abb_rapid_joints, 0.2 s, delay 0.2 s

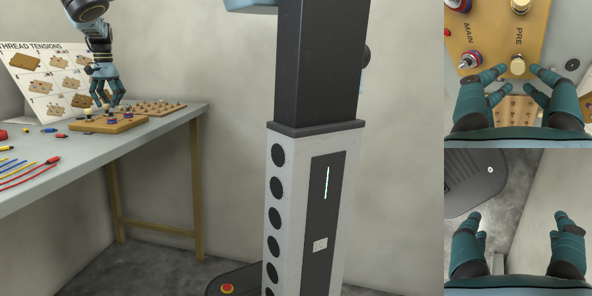R joints -12 5 -11 25 -49 -1 87, 134 -260 528, 22 -1 -98, 88 -42 20, 112, tips 19 -66 131, 19 66 131, -19 66 131, -19 -66 131. L joints 23 62 -36 88 64 -80 -116, 441 419 905, 0 0 -100, 66 75 0, 34, tips 18 25 131, 19 -25 131, -19 -17 129, -19 17 129. Torso joints 829. Base. Camera -653 503 1076, 86 -40 -31, -42 -91 -1
T_ROB_R: MoveAbsJ [-11.5,4.9,-11.4,25.3,-49.4,-1.2,86.8], vmax, fine, tool0;
T_ROB_R: g_MoveTo 111.7;
T_ROB_R: Set_thumb [18.6,-65.9,131.1];
T_ROB_R: Set_index [18.6,65.7,131.2];
T_ROB_R: Set_middle [-18.6,65.7,131.2];
T_ROB_R: Set_ring [-18.6,-65.8,131.2];
T_ROB_L: MoveAbsJ [22.8,61.6,-36.1,88.1,63.8,-79.7,-116.4], vmax, fine, tool0;
T_ROB_L: g_MoveTo 33.9;
T_ROB_L: Set_thumb [18.4,25.1,130.9];
T_ROB_L: Set_index [18.6,-25.0,131.1];
T_ROB_L: Set_middle [-18.6,-16.8,129.1];
T_ROB_L: Set_ring [-18.6,16.7,128.9];
Set_torso [829.4];
Set_base [0.0,0.0,0.0];

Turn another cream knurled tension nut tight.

T_ROB_R: MoveAbsJ [-11.5,4.9,-11.3,25.3,-49.5,-1.2,86.7], vmax, fine, tool0;
T_ROB_R: Set_thumb [18.6,-65.8,131.2];
T_ROB_R: Set_ring [-18.6,-65.7,131.2];
T_ROB_L: MoveAbsJ [19.8,58.7,-28.9,84.5,60.9,-82.2,-59.8], vmax, fine, tool0;
T_ROB_L: g_MoveTo 32.9;
T_ROB_L: Set_thumb [18.4,25.0,130.9];
T_ROB_L: Set_index [18.6,-25.1,131.1];
T_ROB_L: Set_middle [-18.6,-23.1,130.9];
T_ROB_L: Set_ring [-18.6,23.1,130.8];
